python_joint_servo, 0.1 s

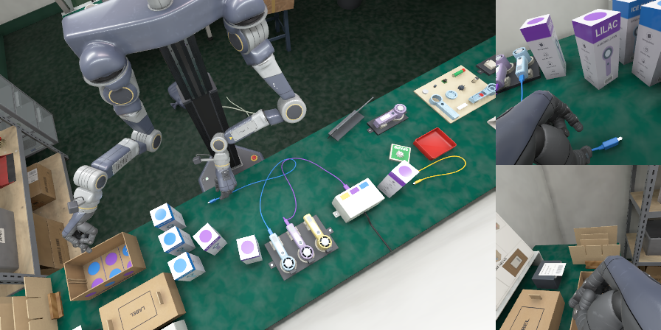R joints 89 12 -48 113 -1 -67 72, 419 -525 306, 71 -3 -71, -6 -100 -1, 0, tips 21 44 80, 17 46 124, 7 44 74, -10 40 66, -22 39 60. L joints 21 33 -119 89 -14 -64 122, 325 -93 67, 1 -40 -92, -100 -7 2, 12, tips 15 -27 124, 15 -66 126, 6 -44 74, -10 -40 66, -21 -39 59. Torso joints 746. Base. Camera 766 -14 1111, -44 7 -90, 39 91 -12
right.servo_j([1.561, 0.218, -0.845, 1.980, -0.024, -1.175, 1.261])
right.gripper.move(0.000)
right.move_thumb(0.021, 0.044, 0.080)
right.move_index(0.017, 0.046, 0.124)
right.move_middle(0.007, 0.044, 0.074)
right.move_ring(-0.010, 0.040, 0.066)
right.move_little(-0.022, 0.039, 0.060)
left.servo_j([0.367, 0.577, -2.075, 1.553, -0.248, -1.116, 2.127])
left.gripper.move(0.012)
left.move_thumb(0.015, -0.027, 0.124)
left.move_index(0.015, -0.066, 0.126)
left.move_middle(0.006, -0.044, 0.074)
left.move_ring(-0.010, -0.040, 0.066)
left.move_little(-0.021, -0.039, 0.059)
torso.move(0.746)
base.move(0.000, 0.000, 0.000)

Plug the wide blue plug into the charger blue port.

right.move_index(0.017, 0.048, 0.125)
right.move_ring(-0.010, 0.040, 0.067)
right.move_little(-0.023, 0.039, 0.060)
left.servo_j([0.360, 0.570, -2.089, 1.548, -0.286, -1.116, 2.140])
left.gripper.move(0.013)
left.move_index(0.015, -0.065, 0.126)
left.move_ring(-0.010, -0.041, 0.066)
